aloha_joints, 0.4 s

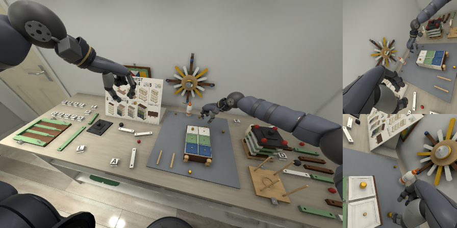R joints 87 28 -97 72 94 -44 -7, 660 -76 97, 0 0 -100, 66 75 0, 15, tips 15 26 124, 16 68 126, 6 44 74, -10 40 66, -21 39 59. L joints 149 72 -117 121 112 -71 14, 421 250 366, 0 0 -100, -82 58 0, 23, tips 15 -27 124, 24 -66 126, 7 -66 125, -10 -40 66, -21 -40 59. Torso joints 701. Base. Head 13 42. Camera 132 19 580, 73 17 -66, 22 -98 0
[2.604, 1.253, -2.038, 2.105, 1.948, -1.240, 0.249, 0.24, 0.015, -0.027, 0.124, 0.024, -0.066, 0.126, 0.007, -0.066, 0.125, -0.010, -0.040, 0.066, -0.021, -0.040, 0.059, 1.512, 0.494, -1.696, 1.261, 1.638, -0.764, -0.115, 0.16, 0.015, 0.026, 0.124, 0.016, 0.068, 0.126, 0.006, 0.044, 0.074, -0.010, 0.040, 0.066, -0.021, 0.039, 0.059, 0.701, 0.000, 0.000, 0.000, 0.223, 0.726]

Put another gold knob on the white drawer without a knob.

[2.604, 1.253, -2.038, 2.105, 1.948, -1.239, 0.248, 0.24, 0.015, -0.027, 0.124, 0.024, -0.066, 0.126, 0.007, -0.066, 0.125, -0.010, -0.040, 0.066, -0.021, -0.040, 0.059, 1.472, 0.479, -1.688, 1.187, 1.641, -0.744, -0.149, 0.16, 0.015, 0.025, 0.124, 0.015, 0.068, 0.126, 0.006, 0.044, 0.074, -0.010, 0.040, 0.065, -0.021, 0.039, 0.059, 0.702, 0.000, 0.000, 0.000, 0.223, 0.726]
